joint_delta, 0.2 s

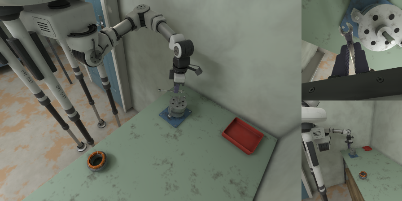R joints -79 102 89 120 79 84 -62, 639 134 127, 1 0 -100, 37 -93 0, 11. Torso joints 618. Base. Camera 751 -406 624, -29 61 -74, 90 44 1

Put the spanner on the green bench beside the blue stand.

R482478530452528495606489 B500500500
